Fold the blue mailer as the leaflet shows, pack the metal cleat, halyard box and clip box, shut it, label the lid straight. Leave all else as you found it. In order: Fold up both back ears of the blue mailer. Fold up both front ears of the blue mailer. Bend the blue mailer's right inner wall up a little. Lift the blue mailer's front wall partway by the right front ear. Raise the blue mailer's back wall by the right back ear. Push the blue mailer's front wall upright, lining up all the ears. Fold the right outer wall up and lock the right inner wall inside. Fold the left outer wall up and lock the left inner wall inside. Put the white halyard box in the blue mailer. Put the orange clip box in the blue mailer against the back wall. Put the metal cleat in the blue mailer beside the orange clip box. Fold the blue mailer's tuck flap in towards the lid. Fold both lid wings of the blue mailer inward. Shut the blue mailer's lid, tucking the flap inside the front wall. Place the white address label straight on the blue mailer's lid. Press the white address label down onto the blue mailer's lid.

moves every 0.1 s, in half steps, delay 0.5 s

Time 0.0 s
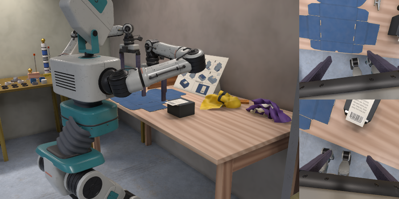C516 R503600588500600500573500431128e545543527 L469581666500600500573500431128e394525667

hold
B500500502
B500500509
B500500518
B500500527
L498500501 B500500535
B500500542
R498500501 L498500501 B500500550
B500500557
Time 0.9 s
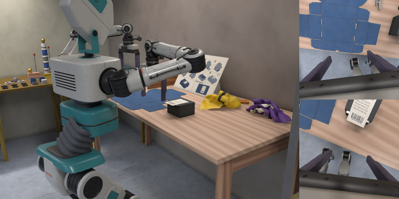C516 R503600590500600500574500433128e546543528 L467581667500600500574500433128e393525667

L498500501 B500500563
B500500568
B500500572
R499500503 B500500576
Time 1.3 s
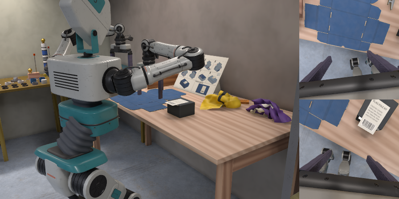C516 R498600598500600500580500440128e547543541 L455581671500600500580500440128e381525664

B500500579
R500500500 B500500580
B500500581
L499500498 B500500581
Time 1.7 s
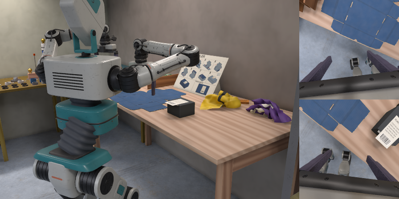C516 R488600612500600500590500456128e546543566 L431581676500600500590500456128e360525655

B500500579
B500500577
B500500574
B500500570
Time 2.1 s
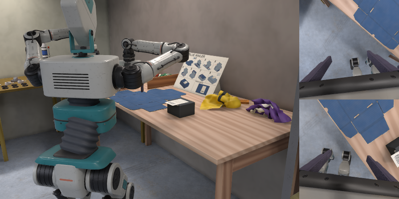C516 R468600628500600500598500482128e539543596 L397581674500600500598500482128e337525638

B500500565
B500500560
L501500502 B500500553
B500500546
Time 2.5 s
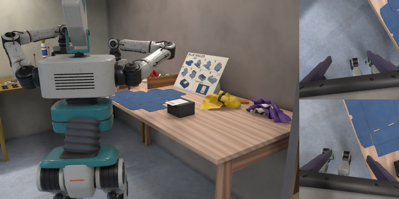C516 R451600637500600500600500503128e524543624 L371581667500600500600500503128e317525615

B500500538
R502500499 B500500530
B500500522
L503500501 B500500514
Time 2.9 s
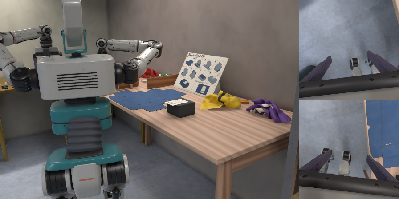C516 R430600642500600500597500525128e507543644 L346581653500600500597500525128e306525593

hold
B505500500
B513500499
B521500499
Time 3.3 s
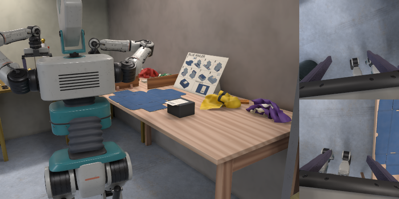C516 R420600643500600500593500536128e495543654 L335581645500600500593500536128e302525580

B529500499
R501500502 B537500499
B544500500
B550500499
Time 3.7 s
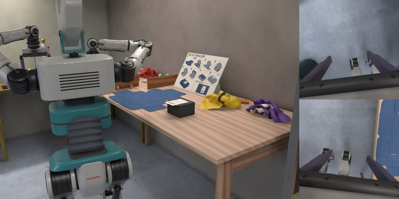C516 R419600644500600500593500537128e492543656 L334581645500600500593500537128e301525578

B555500499
B560500499
B564500499
B567500498
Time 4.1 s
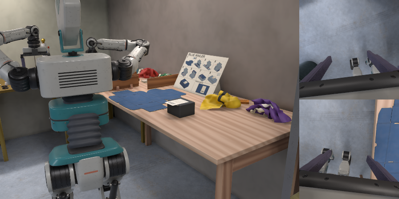C516 R414600657500600500593500537128e488543667 L329581658500600500593500537128e297525589

B569500498
B570500499
B569500499
B568500499
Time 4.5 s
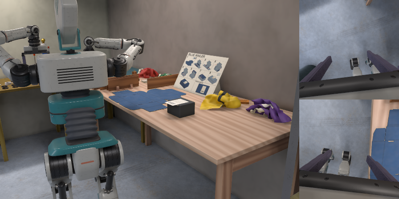C516 R405600680500600500593500537128e480543689 L320581682500600500593500537128e288525612

B566500498
B564500498
B560500499
B554500499
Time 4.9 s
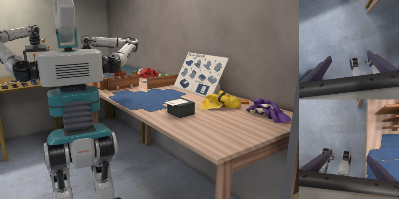C516 R395600705500600500593500536128e469543717 L310581707500600500593500536128e277525641

B548500499
B542500499
B535500499
B528500500
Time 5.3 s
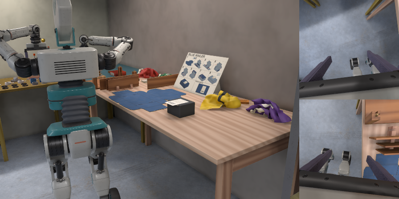C516 R384600736500600500593500536128e459543744 L299581738500600500593500536128e267525669

B520500500
B512500500
B504500499
B500500495
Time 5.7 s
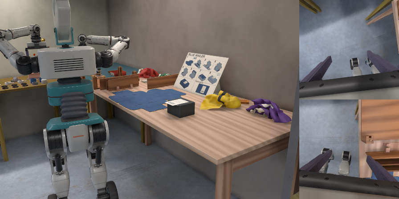C516 R377600755500600500594500535128e451543764 L292581758500600500593500535128e259525689

B499500489
B500500483
B500500476
R502500499 L501500502 B500500470
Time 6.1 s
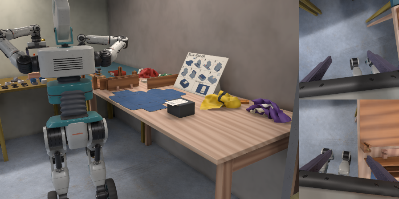C516 R374600762500600500594500535128e448543773 L289581765500600500594500535128e256525698

R502500499 B500500463
B501500457
B501500452
L503500501 B500500447
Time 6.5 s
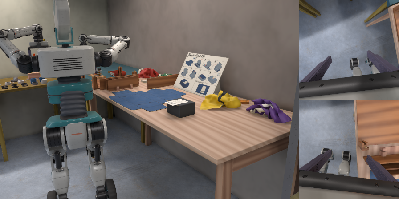C516 R378600762500600500595500532128e451543771 L293581768500600500595500532128e256525702

B500500442
R502500499 B500500437
B500500433
B500500429
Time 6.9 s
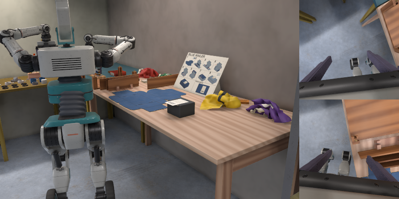C516 R389600760500600500598500520128e462543761 L306581777500600500598500520128e261525714

B500500425
B500500422
B500500421
B500500419
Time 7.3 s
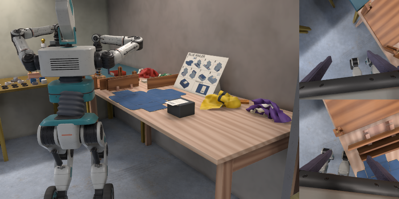C516 R406600756500600500600500502128e477543744 L327581787500600500600500502128e271525733

B500500417
B500500416
B500500416
B500500417
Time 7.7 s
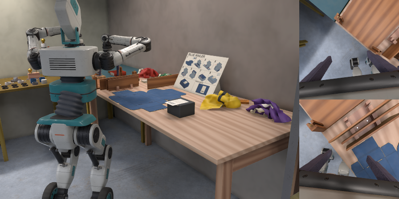C516 R425600745500600500598500479128e491543718 L355581794500600500598500479128e288525755

B500500418
B500500419
B500500421
B500500423
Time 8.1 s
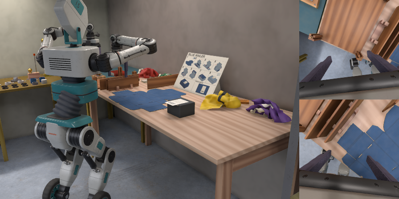C516 R443600730500600500589500455128e500543687 L388581794500600500589500455128e313525773

B500500426
B500500429
B500500433
B500500438
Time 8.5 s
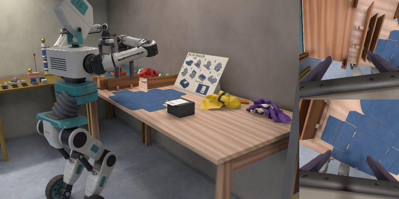C516 R454600713500600500577500436128e500543654 L415581788500600500577500436128e341525785

B500500443
B500500447
B500500452
B500500458
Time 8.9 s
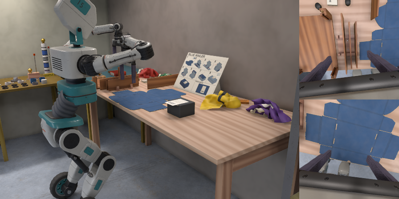C516 R463600690500600500558500419128e494543625 L444581773500600500558500419128e368525789

B500500465
L499500503 B500500471
B500500477
B500500483
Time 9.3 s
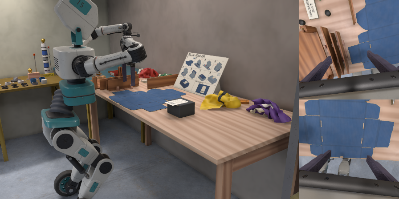C516 R465600676500600500545500411128e484543604 L459581761500600500545500411128e390525787

R499500503 L498500501 B500500490
hold
hold
hold
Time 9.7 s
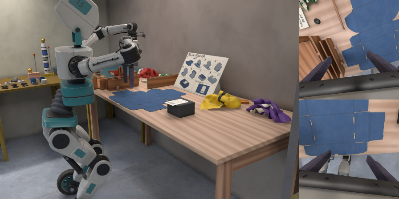C516 R465600665500600500534500406128e476543592 L469581750500600500534500406128e403525785

hold
R521500501500498500460 L500508500500498500460
R548498502500494500460 L499520503500496500460
R581498504500490500460 L500540504500494500460
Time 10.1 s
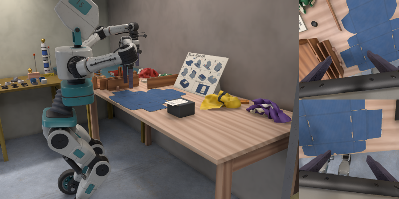C516 R465600663500600500532500405128e473543589 L471581747500600500532500405128e407525784

R605496508500488500500 L500556504500492500500
R616496508500486500460 L501566506500490500460
R618496508501486497460e509500527 L500572509500488500460
R618498508501486497460 L499574507500488500460
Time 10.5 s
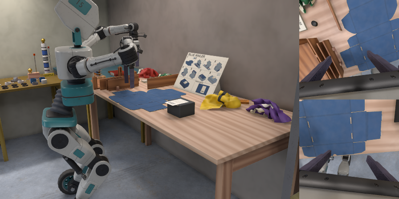C516 R468600663500600500533500406128e473543589 L471582748500600500533500405128e406526784

R615504507501486497460 L499574507500488500460e501524511
R608530506498488496460 L499574507500488500465e503526510
R595560506498490496473 L499574507500488500500e503526510
R568586506501492497500 L499568507499488498500e504524507
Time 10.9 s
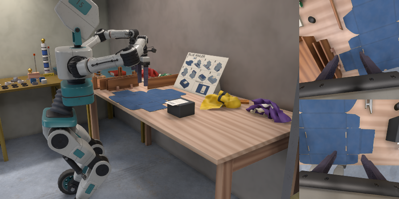C516 R487599664498600500541501409088e475546592 L471593749500600500538500407075e407530787

R547600503 L501560506500490500500
R528586502501498497500 L500542504500494500500
R517558503 L499526503500496500500
R507528501 L498512501
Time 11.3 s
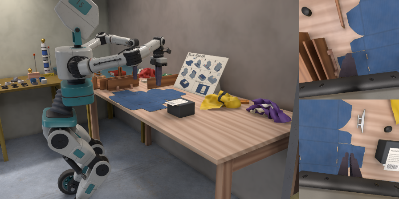C516 R515603666499600500550500414000e478547601 L471612750500600500547500412000e407536789

hold
hold
hold
R495514498 L494514496
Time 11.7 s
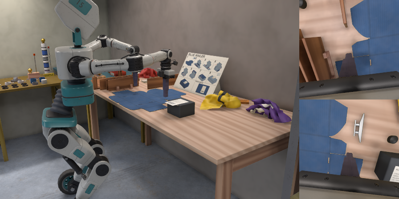C516 R524622666499600500553501415000e480556606 L471623752500600500553500415000e408541790

R488530495 L489530492
R488540495 L489540492
R493538495 L495540491
R495528485500502500500 L507528483500502500500
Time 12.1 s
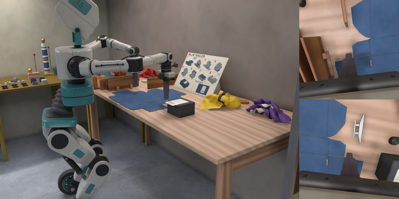C516 R524624666500600500553500415000e480558606 L471624752500600500553500415000e408542791

R498510474500506500500 L520508477500506500500
R510480475500506500500 L528478484499506498500
R519456484500504500500 L530458496499506498500
R520450495 L523452506e505478488
